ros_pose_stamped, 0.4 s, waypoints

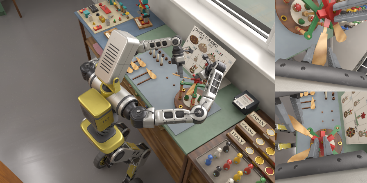R 535 -209 285, 2 58 -82, 100 -4 0, 13. L 469 -132 283, -27 -51 -82, -49 -66 57, 36. Base. Camera -423 -808 1508, 39 49 -78, 75 -66 -4
right_pose: {position: {x: 0.5354, y: -0.2088, z: 0.2853}, orientation: {x: -0.687, y: -0.661, z: -0.218, w: 0.209}}
right_gripper: {position: 0.0135}
left_pose: {position: {x: 0.4686, y: -0.1318, z: 0.2833}, orientation: {x: 0.910, y: -0.285, z: -0.056, w: 0.296}}
left_gripper: {position: 0.0359}
base: {forward: 0.0000, left: 0.0000, turn_left: 0.000}

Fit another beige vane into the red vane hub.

right_pose: {position: {x: 0.5358, y: -0.2088, z: 0.2826}, orientation: {x: -0.688, y: -0.661, z: -0.217, w: 0.209}}
left_pose: {position: {x: 0.4644, y: -0.1370, z: 0.2697}, orientation: {x: 0.910, y: -0.261, z: 0.034, w: 0.321}}
left_gripper: {position: 0.0258}
